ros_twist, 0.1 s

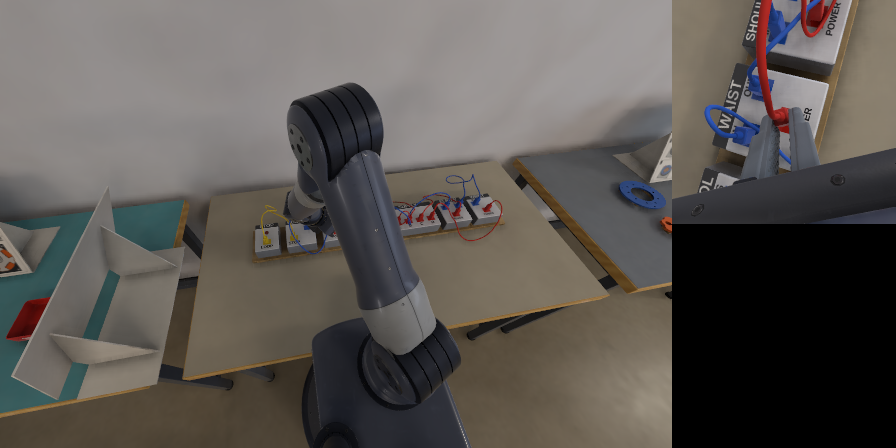R 483 59 103, 26 -46 -85, -86 -50 1, 12. Base. Head -10 54. Camera 13 141 770, 58 -10 -81, -18 -98 0

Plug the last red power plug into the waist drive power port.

twist: {linear: {x: 0.003, y: 0.003, z: -0.031}, angular: {x: 0.00, y: 0.00, z: 0.00}}
gripper: {position: 0.000}
cmd_vel: {linear: {x: 0.000, y: 0.000}, angular: {z: 0.00}}
head: {pan: 0.00, tilt: 0.00}
